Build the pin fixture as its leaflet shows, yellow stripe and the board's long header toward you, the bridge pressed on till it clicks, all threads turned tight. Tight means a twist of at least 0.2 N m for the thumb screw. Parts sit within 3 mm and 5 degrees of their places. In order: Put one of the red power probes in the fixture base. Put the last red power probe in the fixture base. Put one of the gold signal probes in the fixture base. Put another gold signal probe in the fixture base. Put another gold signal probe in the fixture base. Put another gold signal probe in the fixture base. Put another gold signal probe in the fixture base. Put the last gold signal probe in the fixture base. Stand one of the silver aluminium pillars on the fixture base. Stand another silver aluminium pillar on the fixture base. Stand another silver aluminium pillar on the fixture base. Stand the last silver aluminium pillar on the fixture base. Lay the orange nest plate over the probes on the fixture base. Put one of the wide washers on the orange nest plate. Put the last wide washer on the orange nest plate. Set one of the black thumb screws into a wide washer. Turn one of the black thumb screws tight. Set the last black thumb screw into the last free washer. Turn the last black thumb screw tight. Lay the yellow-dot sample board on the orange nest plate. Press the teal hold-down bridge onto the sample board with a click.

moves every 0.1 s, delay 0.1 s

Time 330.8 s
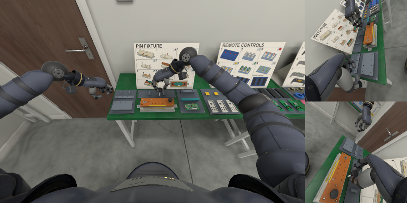C552 R504605352500600500400500510017t515530624i524562625m506563625r490543556l478542551e586577307 L432606341500600500419501442012t518472606i517434608m507457574r490460566l479461559e365565265 E500552

R462500487500482500500
R469501489500483500500
R477503491500485501500
R485505494500486501500
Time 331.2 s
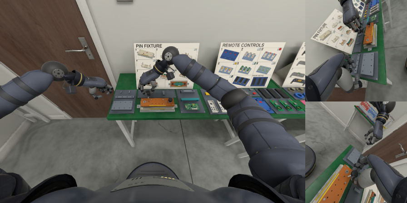C552 R488605346500600500401500483017t515530624i524562625m506563625r490543556l478542551e574578311 L432606341500600500419501442012t518472606i517434608m507457574r490460566l479461559e365565265 E500552

R493506497500487500500
R497506499500489500500
R499504500500493500500
R500503500
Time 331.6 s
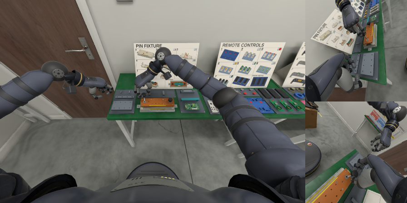C552 R485608345500600500406500466017t515530624i524562625m506563625r490543556l478542551e569578312 L432606341500600500419501442012t518472606i517434608m507457574r490460566l479461559e365565265 E500552

hold
R501500500
hold
hold
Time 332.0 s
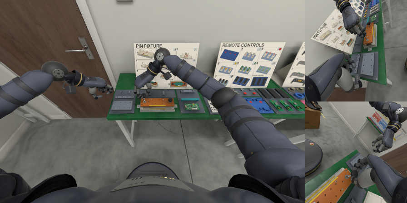C552 R485608345500600500406500465017t515530624i524562625m506563625r490543556l478542551e569578312 L432606341501600500419501442012t518472606i517434608m507457574r490460566l479461559e365565265 E500552

hold
R500502499
R501504499
R501505499
R500504500
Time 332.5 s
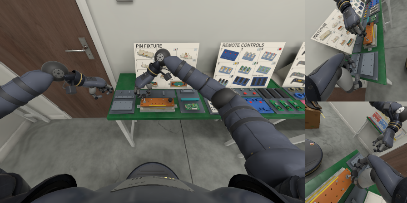C552 R485609345500600500406500465017t515530624i524562625m506563625r490543556l478542551e569579312 L432606341501600500419501442012t518472606i517434608m507457574r490460566l479461559e365565265 E500552

R500504500
R501504500
R501504500t500519494i499490497
R501503500
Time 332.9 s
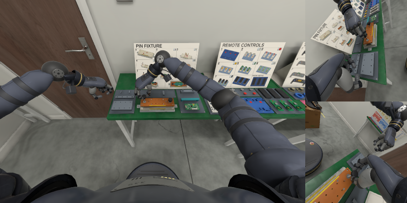C552 R486611345500600500406500465017t515530624i524562625m506563625r490543556l478542551e569580312 L432606341501600500419501442012t518472606i517434608m507457574r490460566l479461559e365565265 E500552

R500502500
hold
hold
hold
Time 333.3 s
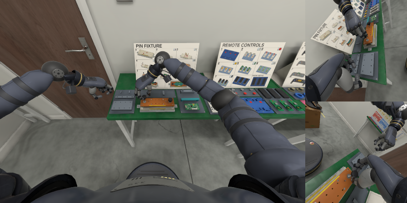C552 R486612345500600500406500465017t514530624i525561625m506563625r490543556l478542551e569580312 L432606341501600500419501442012t518472606i517434608m507457574r490460566l479461559e365565265 E500552

R500504499
R500508499
R500510500e502501499
R500509501t502520493i498492497
R501506500
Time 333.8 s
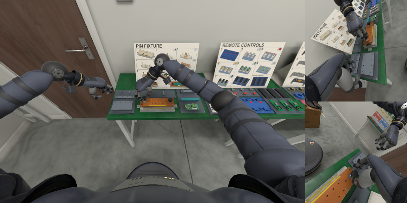C552 R486615345500600500406500465017t514530624i525561625m506563625r490543556l478542551e569581311 L432606341501600500419501442012t518472606i517434608m507457574r490460566l479461559e365565265 E500552

R500505499
R500504500
R500504500500503500500
R500502500500521500500
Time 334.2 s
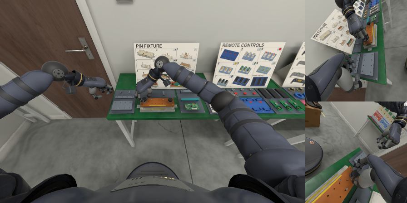C552 R486617345500600500406500466017t514530624i524561625m506563625r490543556l478542551e570582311 L432606341501600500419501442012t518472606i517434608m507457574r490460566l479461559e365565265 E500552

R500501500500541500500
R501501500500549500500
R501501500500549500500e517511489
R500501500500549500500
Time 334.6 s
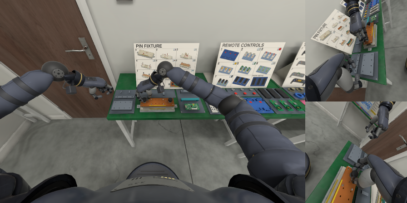C552 R485618345500600500405500531017t513531624i524561625m506564625r490543556l478542551e579586307 L432606341501600500419501442012t518472606i517434608m507457574r490460566l479461559e365565265 E500552

R500501500500550500500t504519494i498491497
R500501500500550500500
R501501500500551500500
R501501500500552499500
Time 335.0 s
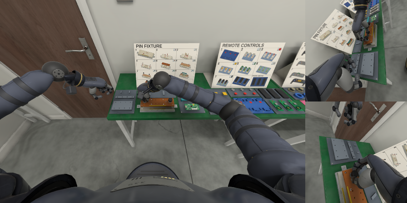C552 R485618345499600500443500582017t514531624i524561625m506563625r490543556l478542551e574591306 L432607341501600500419501442012t518472606i517434608m507457574r490460566l479461559e365565265 E500552

R500501500500552499500
R500501499500552499500e457500507
R500501499500551499500e460481514
R500501499499548499500e466464519
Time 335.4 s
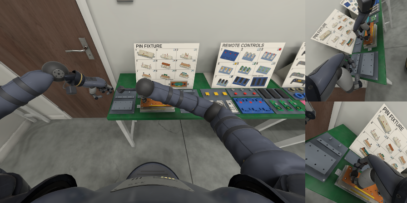C552 R485618345499600500516500599017t515531624i524562625m506563625r490543556l478542551e557590309 L432606341500600500419501442012t518472606i517434608m507457574r490460566l479461559e365565265 E500552

R500501499499544499500e471445522
R500501499499543499500e472437519
R501501499499547500500e467442511
R501501499500551500500e462453503
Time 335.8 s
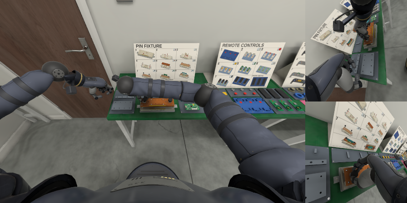C552 R485618345500600500574500567017t516531624i524562625m506563625r490543556l478542551e544566316 L432606341500600500419501442012t518472606i517434608m507457574r490460566l479461559e365565265 E500552

R501501499500552500500e464468497
R501500499499543500500e472480495
R501500499499523500500
Rt500519494
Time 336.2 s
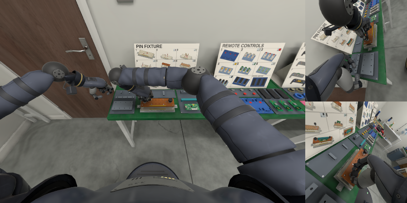C552 R486618346501600501600499506017t516530624i524562625m506563625r490543556l478542551e532556315 L432607341500600500419501442012t518472606i517434608m507457574r490460566l479461559e365565265 E500552

R500500499500501501500
hold
hold
R500501499t500512496i499494498m500494497
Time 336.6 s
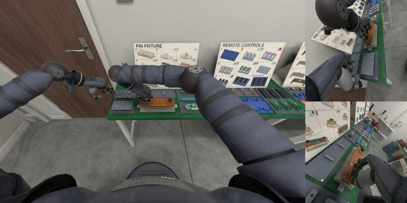C552 R486618346500600501600500503019t516529624i525562625m507563625r490543556l478542551e532556315 L432606341501600500419501442012t518472606i517434608m507457574r490460566l479461559e365565265 E500552

Rt500502500i500499500m500499500
Rt500499500i500501500m500501500
Rt500498500i500503500m500503500
Rt500497500i500504500m500504500
Rt500496500i500506500m500505500r500499501l500499501
Ri499505500r500499502l501497503
Rt499498500r500498506l500499504
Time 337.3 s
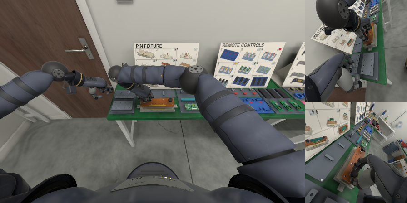C552 R485618345500600500600500504028t516525624i525567625m507568625r490543556l478542551e532556315 L432606341501600500419501442012t518472606i517434608m507457574r490460566l479461559e365565265 E500552

Rm500501500r500499504l501498504
Rr500497504l501499505
R500500500500491500500r500498504l501499504
R501500500499470500500e518497504
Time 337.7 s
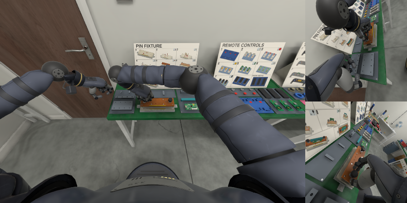C552 R485618345500600500600500505031t515524624i524569625m507569625r490540562l479539557e533556315 L432606341501600500419501442012t518472606i517434608m507457574r490460566l479461559e365565265 E500552

R501500499499453500500l500500502e530500507
R500500499500446500500r500501501e537503507 Le500502500
R500500500501445500500r500501501
R500498500500445500500r500501501
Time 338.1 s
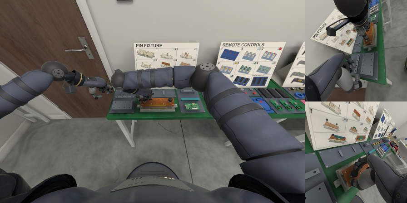C552 R485618345500600500573500568031t515524624i524569625m507569625r490540565l479539559e547555318 L432606341501600500419501442012t518472606i517434608m507457574r490460566l479461559e365564265 E500552

R501500499500445500500e546493501
R501500499500446500500 Le500500500
R501500500500446500500
R501499500499445501500
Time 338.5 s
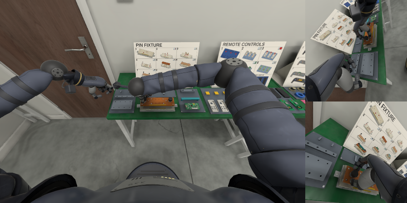C552 R485618345501600500501500600031t515524624i524569625m507569625r490540566l479539560e567551317 L432606341501600500419501442012t518472606i517434608m507457574r490460566l479461559e365564265 E500552

R501501499499447501500
R501500501500453501500e530493492 Le500501500
R500501501500457501500
R500500501499462501500
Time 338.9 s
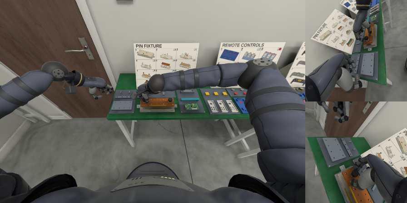C552 R485618345501600500432500573031t515524624i524569625m507569625r490540566l479539560e580549314 L432606341500600500419501442012t518472606i517434608m507457574r490460566l479461559e365565265 E500552

R500499501499466501500
R501500502499468500500
R500500502500467500500
R500500501500465501500e496535501
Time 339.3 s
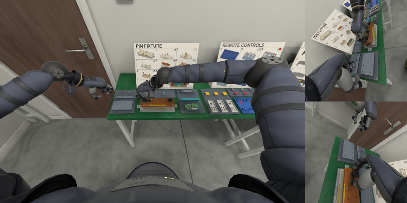C552 R486618345501600500403501524031t515524624i524569625m507569625r490540566l479539560e581551313 L432606341500600500419501442012t518472606i517434608m507457574r490460566l479461559e365565265 E500552

R500500501500463501500
R501501500500459500500
R500500500500452500500
R499500500500447500500
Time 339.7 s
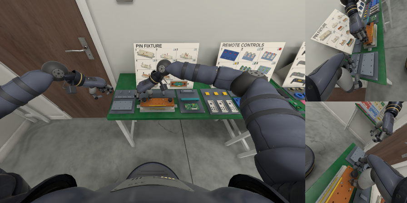C552 R486618345500600500404500473031t515524624i524569625m507569625r490540566l479539560e573563315 L432606341500600500419501442012t518472606i517434608m507457574r490460566l479461559e365565265 E500552

R499500500500445500500
R500501500500444499500
R500500500501444499500e434490501
R500500501501444499500
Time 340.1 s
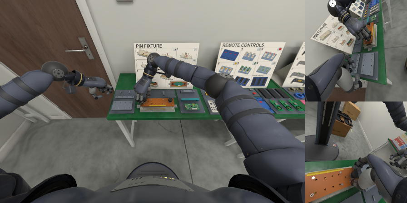C552 R486618345499600499464499407031t515524624i524569625m507569625r490540566l479539560e548564317 L432606341500600500419501442012t518472606i517434608m507457574r490460566l479461559e365565265 E500552

R500499501501445499500
R500499500501453498500
R501499501501474498500
hold
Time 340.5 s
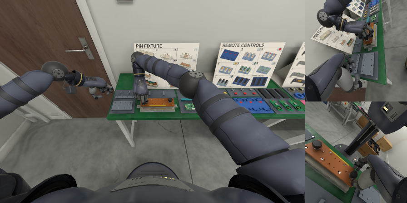C552 R485618345499600499524499403031t515524624i524569625m507569625r490540566l479539560e529561314 L432606341501600500419501442012t518472606i517434608m507457574r490460566l479461559e365565265 E500552

hold
Rt500505500i500496500m500495500
R499500500
Rt500505500i500496500m500495500
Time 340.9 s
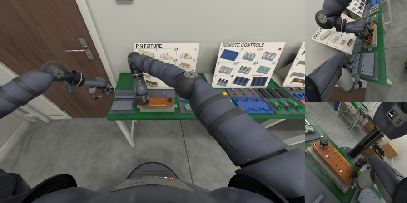C552 R486618345500600499526499404025t515527625i524567625m507566625r490540566l479539560e528561313 L432606341500600500419501442012t518472606i517434608m507457574r490460566l479461559e365565265 E500552

Rt500500499i500496500m500495500
Rt500499500i500496500m500495500
Ri500495500m500498500
Ri500495500m500501500
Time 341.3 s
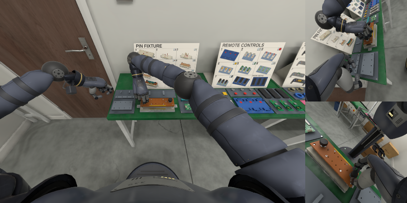C552 R485618345500600500526500404022t515526624i524563625m507562626r490540566l479539560e528561313 L432606341500600500419501442012t518472606i517434608m507457574r490460566l479461559e365565265 E500552

Rt500504499i500499499m500498499
Rt500508498i499498498m500495498r500500498l500501498
Rr500500497l501500497
R501500500500508500500t501508498i499496499r500500497l501500497
R501500500501529500500t501509498i499495499m499495498r500500497l501501497e528502508
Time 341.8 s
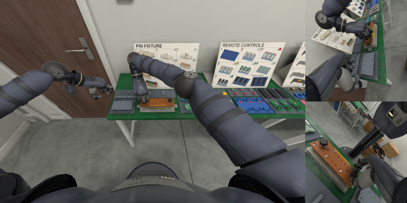C552 R485618345500600500525500403020t515528624i524562625m507562625r490540563l479539557e529561314 L432606341501600500419501442012t518472606i517434608m507457574r490460566l479461559e365565265 E500552

R501500500501547500500r500500497l501501498
R501500500500554501500t501510498i499495499m499494498r500500497l500500498e560506510
R501500500499556501500t502511497i499494498r500500497l500500498
R501500500500556501500t502513497i499493498m500493497l500500498
